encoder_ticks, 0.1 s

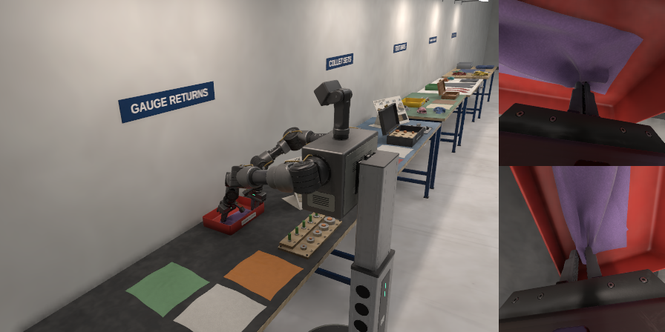R joints 86 9 -122 69 -53 -1 62, 621 -133 30, 17 1 -99, 98 3 17, 15. L joints 77 -7 -116 40 -49 -9 -40, 705 44 22, 41 -1 -91, 3 100 0, 2. Torso joints 842. Base. Camera -546 1344 985, 59 -73 -34, -79 -61 -5
3023,2148,656,2833,1450,2033,2753,15,2924,1972,726,2500,1496,1947,1595,2,842,0,0,2048

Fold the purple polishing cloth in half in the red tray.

3029,2150,659,2839,1445,2035,2755,15,2920,1968,724,2488,1498,1953,1591,3,841,0,0,2048
